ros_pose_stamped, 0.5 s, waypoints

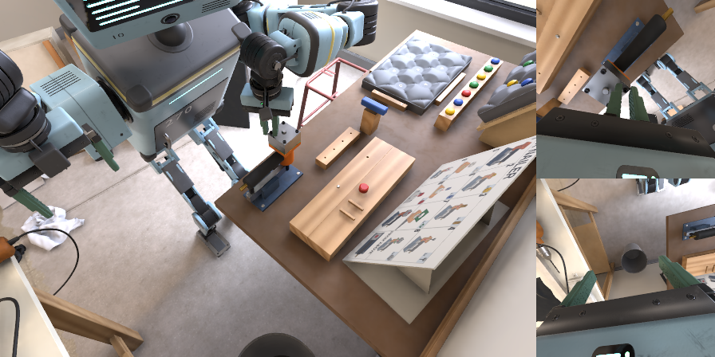R 340 -344 363, 0 0 -100, 0 100 0, 110. L 370 57 189, -1 0 -100, -86 -50 1, 14. Base. Camera 787 -312 768, -45 37 -82, 71 69 -8
right_pose: {position: {x: 0.3405, y: -0.3438, z: 0.3627}, orientation: {x: 0.001, y: 1.000, z: 0.000, w: 0.001}}
right_gripper: {position: 0.1100}
left_pose: {position: {x: 0.3702, y: 0.0573, z: 0.1889}, orientation: {x: 0.867, y: -0.498, z: -0.002, w: 0.003}}
left_gripper: {position: 0.0137}
base: {forward: 0.0000, left: 0.0000, turn_left: 0.000}

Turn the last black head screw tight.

right_pose: {position: {x: 0.3402, y: -0.3439, z: 0.3627}, orientation: {x: 0.001, y: 1.000, z: 0.000, w: 0.001}}
left_pose: {position: {x: 0.3701, y: 0.0568, z: 0.1893}, orientation: {x: 1.000, y: 0.009, z: -0.005, w: -0.001}}
base: {forward: -0.0001, left: 0.0001, turn_left: 0.000}
